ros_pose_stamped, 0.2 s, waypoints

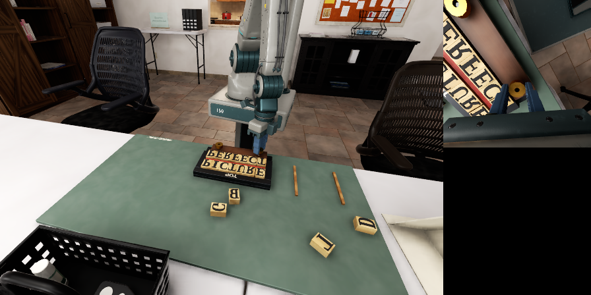R 334 160 65, 0 0 -100, -95 32 0, 29. Base. Camera 927 263 476, -75 -32 -57, -40 92 1
pose: {position: {x: 0.3339, y: 0.1601, z: 0.0651}, orientation: {x: -0.585, y: 0.811, z: -0.003, w: 0.000}}
gripper: {position: 0.0287}
base: {forward: 0.0000, left: 0.0000, turn_left: 0.000}

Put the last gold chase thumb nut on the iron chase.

pose: {position: {x: 0.3340, y: 0.1602, z: 0.0641}, orientation: {x: -0.338, y: 0.941, z: 0.000, w: 0.002}}
gripper: {position: 0.0009}
